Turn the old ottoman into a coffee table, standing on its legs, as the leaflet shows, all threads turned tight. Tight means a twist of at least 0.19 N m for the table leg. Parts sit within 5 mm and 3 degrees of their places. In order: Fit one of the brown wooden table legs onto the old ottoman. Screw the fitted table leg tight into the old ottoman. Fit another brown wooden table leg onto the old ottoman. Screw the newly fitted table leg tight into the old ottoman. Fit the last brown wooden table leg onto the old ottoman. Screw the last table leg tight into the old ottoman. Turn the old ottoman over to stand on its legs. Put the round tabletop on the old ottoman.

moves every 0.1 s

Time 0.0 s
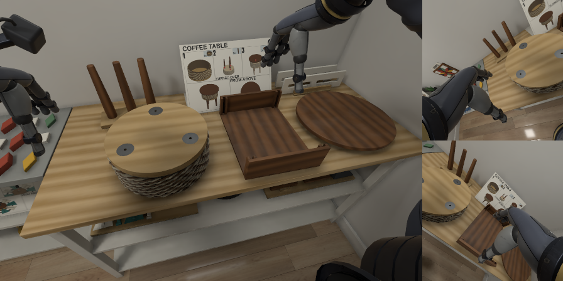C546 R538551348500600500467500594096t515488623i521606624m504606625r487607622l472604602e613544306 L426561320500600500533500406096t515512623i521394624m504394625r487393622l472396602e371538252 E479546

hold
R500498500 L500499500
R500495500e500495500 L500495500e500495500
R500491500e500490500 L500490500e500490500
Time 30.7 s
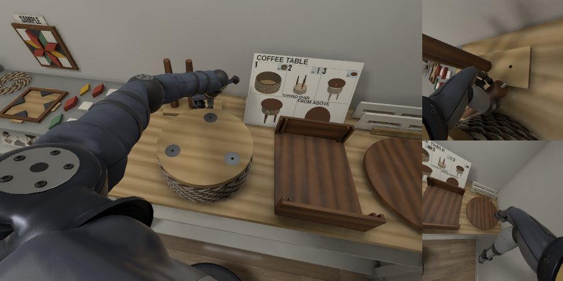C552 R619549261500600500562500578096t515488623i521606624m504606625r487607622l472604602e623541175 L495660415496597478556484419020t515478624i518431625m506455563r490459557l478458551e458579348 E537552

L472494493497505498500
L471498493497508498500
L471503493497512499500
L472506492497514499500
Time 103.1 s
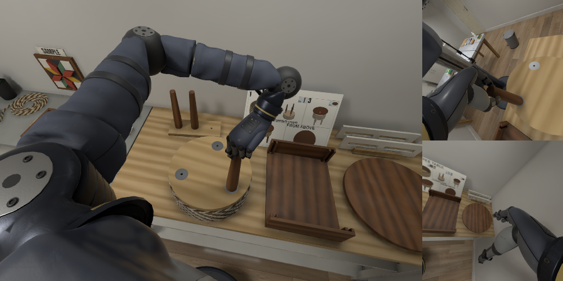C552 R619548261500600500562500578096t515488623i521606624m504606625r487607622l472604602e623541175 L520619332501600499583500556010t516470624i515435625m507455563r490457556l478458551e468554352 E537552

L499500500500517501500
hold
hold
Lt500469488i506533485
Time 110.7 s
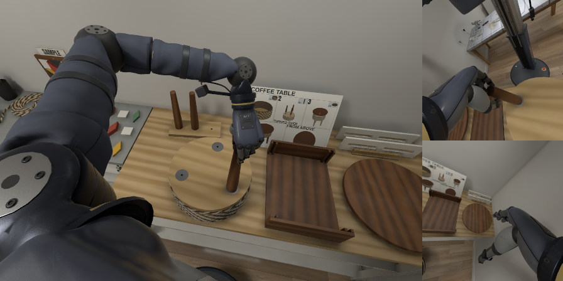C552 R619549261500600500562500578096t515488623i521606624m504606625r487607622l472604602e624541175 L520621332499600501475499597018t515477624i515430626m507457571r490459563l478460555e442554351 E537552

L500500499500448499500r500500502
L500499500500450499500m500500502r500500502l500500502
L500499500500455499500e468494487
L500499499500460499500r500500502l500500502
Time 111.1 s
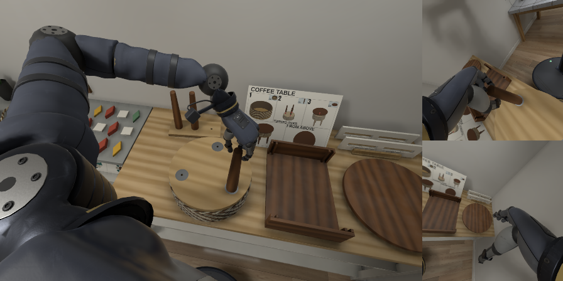C552 R619549261500600500562500578096t515488623i521606624m504606625r487607622l472604602e624541175 L520620332499600501416498555018t515477624i515430626m507457574r490459565l478460558e426552346 E537552

L500500499500463499500r500501501
L500500499500465500500
Re500500499 L500500499500466500500e490507495
Re500500499 L500500499500465500500l501501501e493517496
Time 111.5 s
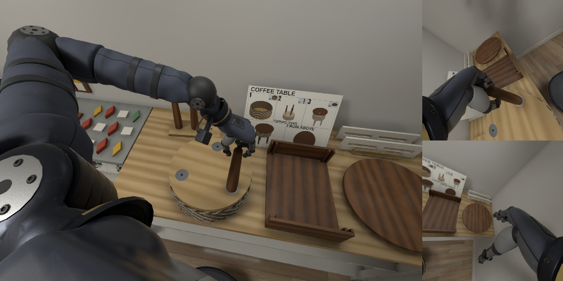C552 R619549261500600500562500578096t515488623i521606624m504606625r487607622l472604602e623541175 L520620332499600500401499512018t515477624i515430626m507457574r490460566l478460559e420552344 E537552

L500500500500462500500e498525498
L500499501500460499500e505528500
L501499501501461499500
L501500501501466500500
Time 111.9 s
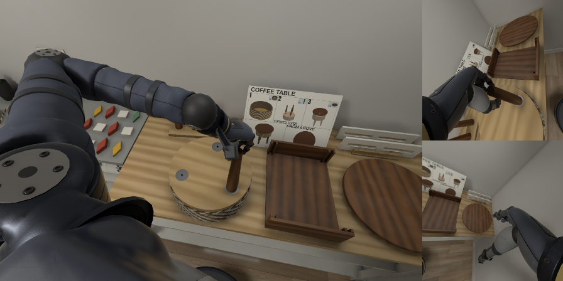C552 R619549261500600500562500578096t515488623i521606624m504606625r487607622l472604602e624541175 L520620332500600499413499451018t515477624i515430626m507457574r490460566l479461560e422562344 E537552

L501500501500477500500
L501500500500490500500
hold
hold
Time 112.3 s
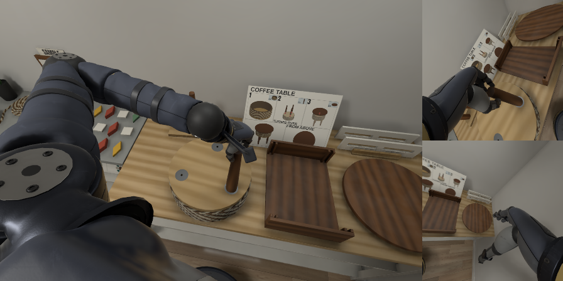C552 R619549261500600500562500578096t515488623i521606624m504606625r487607622l472604602e623542175 L520620332500600499425500434018t515477624i515430626m507457574r490460566l479461560e425564346 E537552

hold
hold
L500500500500501500500t500495500i500506500
L501500500501502500500t500488500i501512500
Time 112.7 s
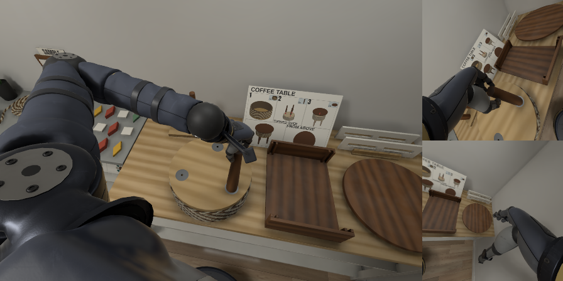C552 R619549261500600500562500578096t515488623i521606624m504606625r487607622l472604602e623542175 L520620332500600499424500435017t515476624i515431626m507457574r490460566l479461560e426564345 E537552

L500500500501504500500t500491500i500509500
L500500500500506500500t501491498i501509497m500500499r500500499l500500499
L499501500500508500500t503478492i504521491m500500497r500500497l500500498
L500501500500512500500t503467486i506533484l501500497
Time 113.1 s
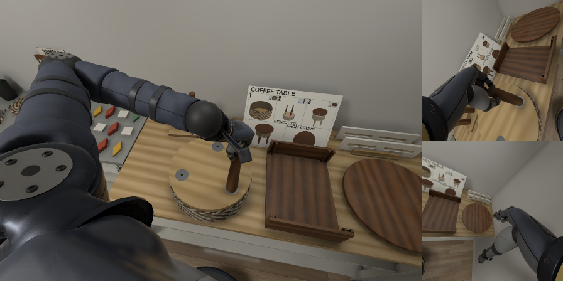C552 R619549261500600500562500578096t515488623i521606624m504606625r487607622l472604602e624542175 L520620332500600500419500441011t516472625i515435626m507457573r490460565l479461559e424564345 E537552

L500500500499524501500t502468486m500500497r500500497
L500500500499536501500t503466486i506534484m500500497r500500497l501499497
L500500499500540500500m500500497r500500497e488487495
L499500500500538499500m500500497r500500497l500500498
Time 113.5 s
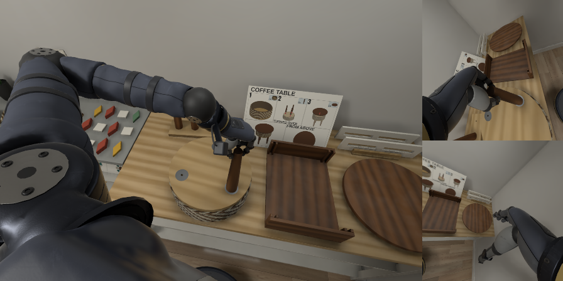C552 R619549261500600500562500578096t515488623i521606624m504606625r487607622l472604602e623542175 L520620332499600500401499483010t516471624i515436625m507457569r490460561l479460555e418560343 E537552

L499500500500537499500m500500497r500500497l500500498
L500500500500537500500
L500500500499538500500m500500497r500499498l500499498
L499500500499540500500
